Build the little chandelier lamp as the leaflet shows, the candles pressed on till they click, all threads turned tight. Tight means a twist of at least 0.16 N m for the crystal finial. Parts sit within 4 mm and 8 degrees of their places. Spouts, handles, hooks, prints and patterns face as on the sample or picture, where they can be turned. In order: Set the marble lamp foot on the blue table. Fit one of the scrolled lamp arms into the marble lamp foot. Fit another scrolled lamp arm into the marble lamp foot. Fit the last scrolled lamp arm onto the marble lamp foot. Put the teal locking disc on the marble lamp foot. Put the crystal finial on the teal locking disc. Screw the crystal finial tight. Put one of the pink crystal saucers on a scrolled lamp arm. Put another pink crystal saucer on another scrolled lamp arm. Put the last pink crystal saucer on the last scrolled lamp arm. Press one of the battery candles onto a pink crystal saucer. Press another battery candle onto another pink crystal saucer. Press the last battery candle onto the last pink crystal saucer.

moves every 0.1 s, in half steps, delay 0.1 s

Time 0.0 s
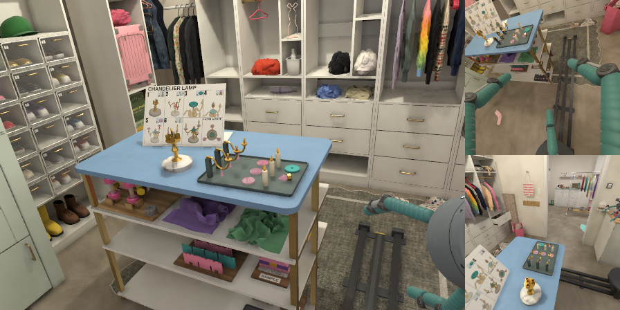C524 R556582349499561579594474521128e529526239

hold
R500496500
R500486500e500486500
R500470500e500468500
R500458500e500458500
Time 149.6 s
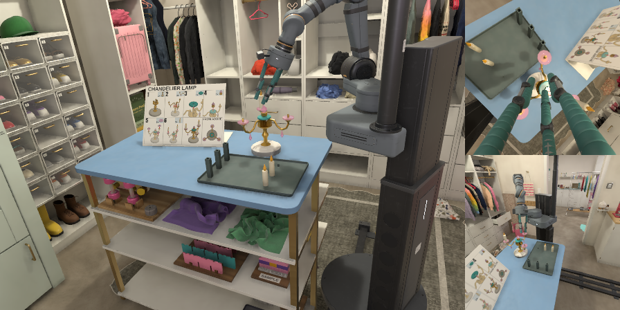C524 R520587568458591504415459532034e605495574

R501556392496500491500
R504558394495500481500
R504562399496500469500
R505564402496500457500
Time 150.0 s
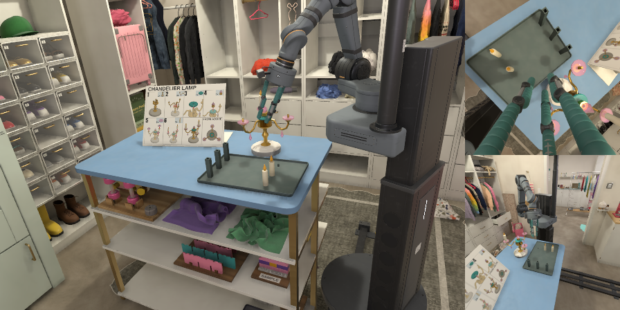C524 R521599546467594503411467532034e593496567

R507568405495500455500
R507570413495500459500
R507564436495500474500
R502552463497500489500
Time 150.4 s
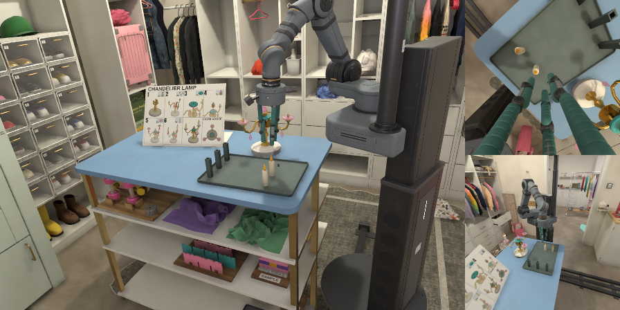C524 R523614526498600501406498533034e568504552

R501528487
R501508498e504508500
hold
hold
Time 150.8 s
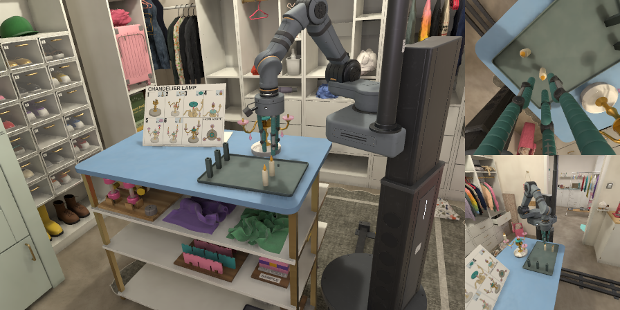C524 R523619523500600500406500533034e562508548

R499528502
R499556502
R500572500
R500572500
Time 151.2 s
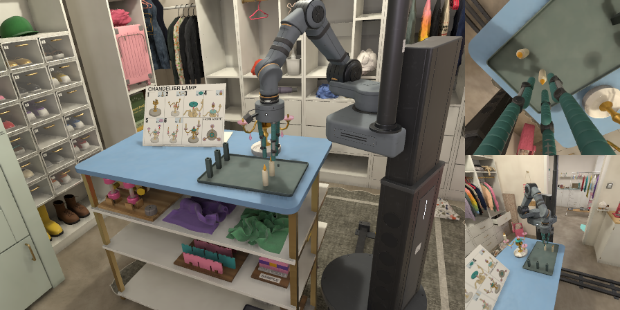C524 R523627523500600500406500533034e560511547

R500558500
R500538500
R500518500
hold
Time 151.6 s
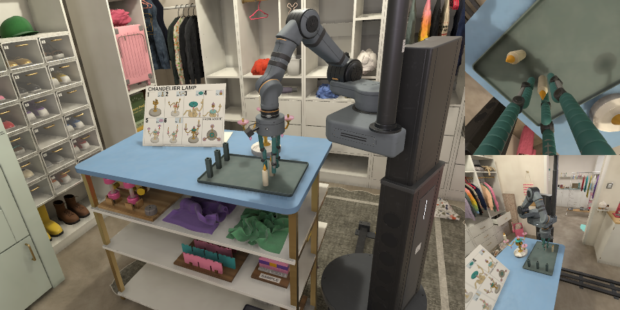C524 R523638523500600500406500533034e555518543

hold
hold
R500500500500500500467
hold
hold
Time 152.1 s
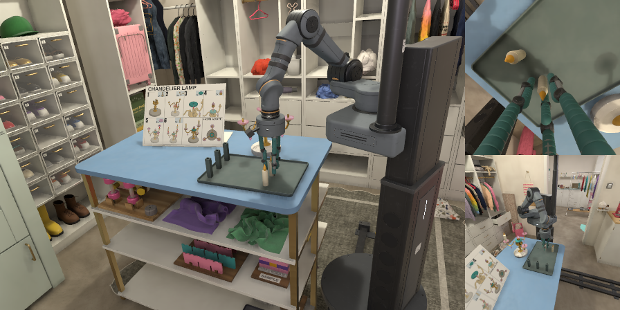C524 R523638523500600500406500533032e555518543

hold
hold
hold
hold
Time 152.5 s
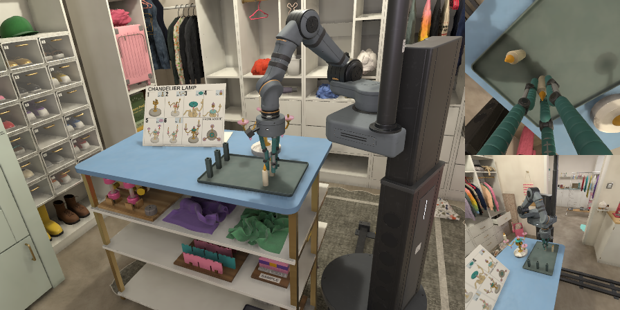C524 R523638523500600500406500533019e555518543

hold
hold
R500496500
R500492500
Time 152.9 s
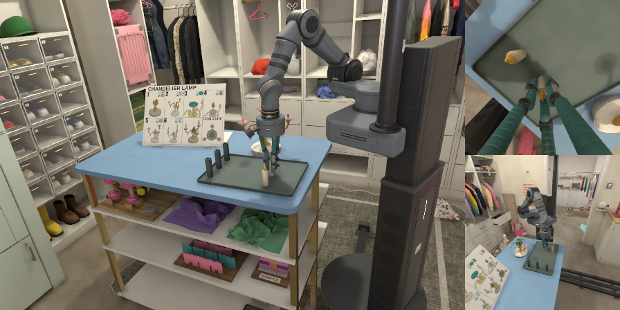C524 R523638523500600500406500533018e555518543

R500482500
R501470506499500502500
R510448522494500510500
R519428542489500521500
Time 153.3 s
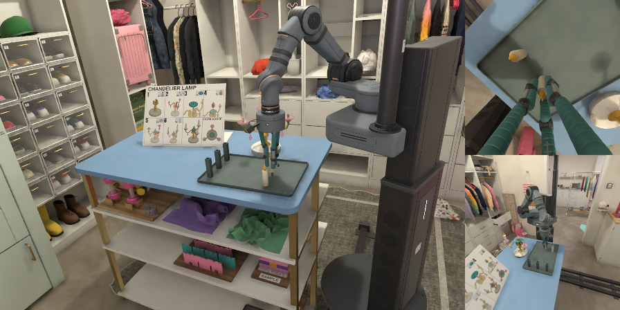C524 R523633524498600499406498533018e557516545

R526420556484500533500
R531420564484500537500
R533422572489500526500
R535424576495500511500
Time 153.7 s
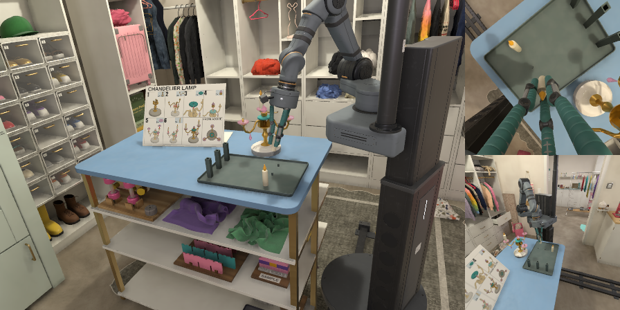C524 R529616537474596488408479534018e581503560

R534430575500500500500
R535434576504500490500
R533442568509500477500
R530450561515500469500
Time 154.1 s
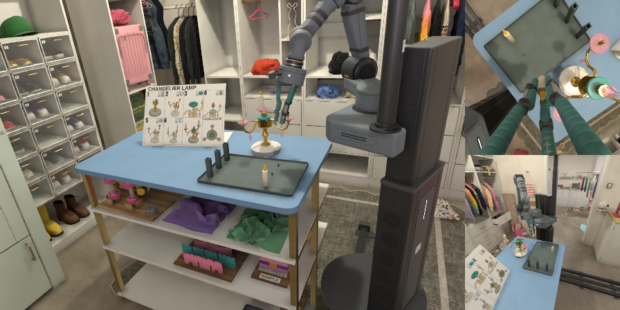C524 R536600553474596488408480534018e601496572

R529456563517500466500
R530462561516502467500
R528480553512502477500
R520498540508500486500
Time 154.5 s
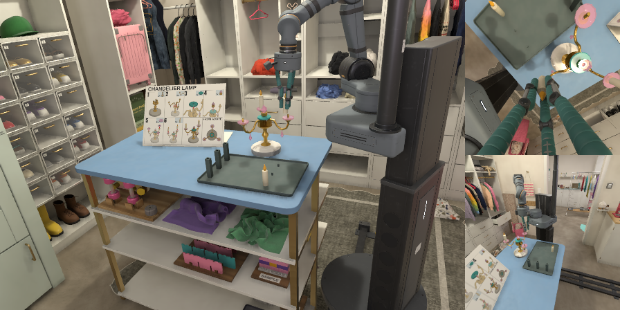C524 R543591566496600497406497533018e601495574

R510504522
hold
hold
hold
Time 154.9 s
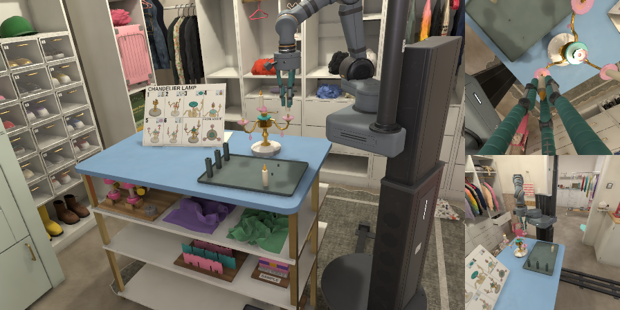C524 R545592570500600500406500533018e600495574

hold
R500506500
R502514501
R503516502
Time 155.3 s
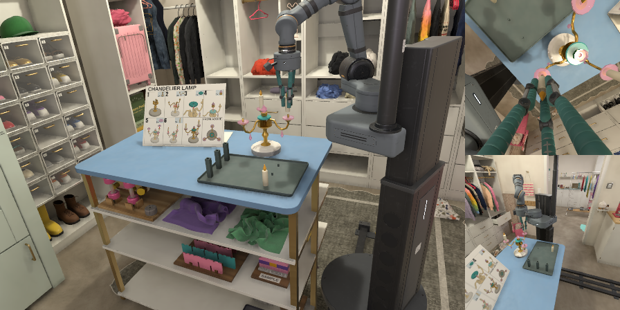C524 R545593570500600500406500533018e600495574

R502514501
R501512498
R499512497
R500514500
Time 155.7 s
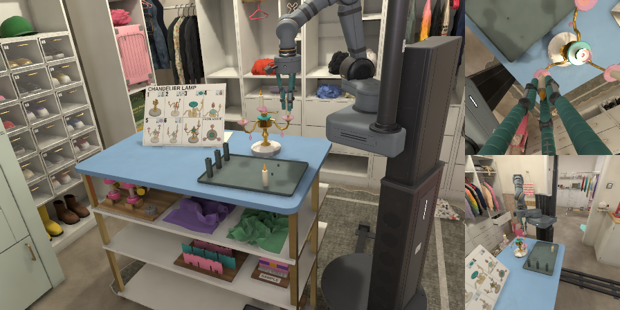C524 R545596570500600500406500533018e599496574

R500516500
R500518500
R500520500
R500528500
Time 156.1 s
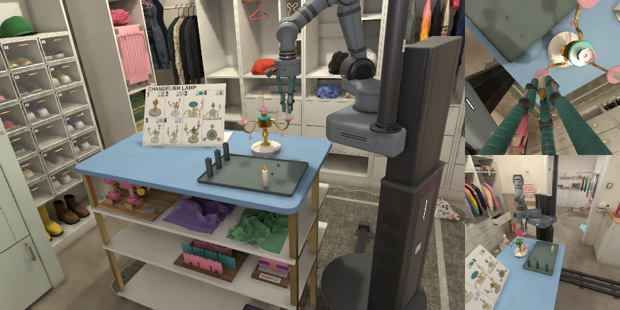C524 R545598570500600500406500533018e597496574

R498534499
R497534501
hold
R493504503500500500500
